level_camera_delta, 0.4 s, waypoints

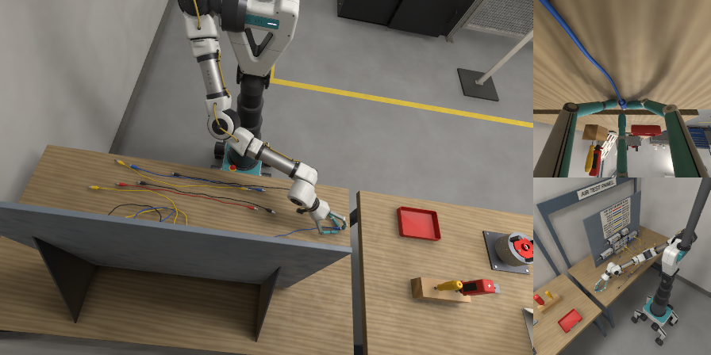R 454 1148 356, 70 68 -20, 54 -33 78, 21, tips 0 -17 200, 12 10 198, -16 9 199. Base. Camera 1964, 12 89 44, 99 -13 0

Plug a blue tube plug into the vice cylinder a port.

R470480500500519500503t500498501i503500501m500500500 B500500500
